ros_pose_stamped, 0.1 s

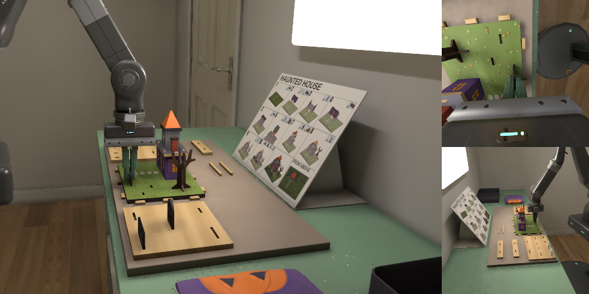R 416 -173 45, 0 0 -100, -99 17 0, 3. Base. Camera 165 -1072 366, 46 85 -26, 88 -47 4
pose: {position: {x: 0.4159, y: -0.1729, z: 0.0453}, orientation: {x: 0.645, y: -0.765, z: -0.002, w: 0.001}}
gripper: {position: 0.0031}
base: {forward: 0.0000, left: 0.0000, turn_left: 0.000}

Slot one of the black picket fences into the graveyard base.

pose: {position: {x: 0.4161, y: -0.1725, z: 0.0448}, orientation: {x: 0.645, y: -0.765, z: -0.003, w: 0.002}}
gripper: {position: 0.0160}
